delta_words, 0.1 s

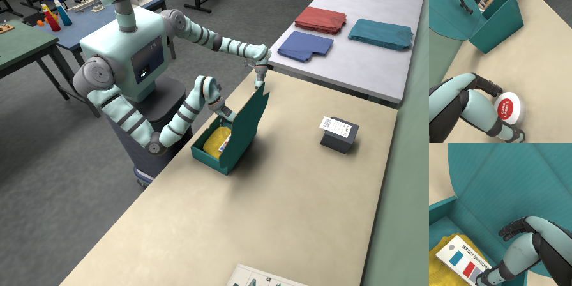R 38 670 590, 1 100 -1, 83 -1 -55, 70, tips 13 -2 105, 18 81 105, 4 81 105. L 196 781 924, 0 100 -1, 6 1 100, 71, tips 13 0 105, 18 -82 106, 4 -84 106. Base. Camera 1579, -3 79 61, 100 4 0

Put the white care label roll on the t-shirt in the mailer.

R right 0 open 1t500500500i500500500m500500500 L down 8 tipaway 0 close 5t500498499i500499499m500503500 B500500500
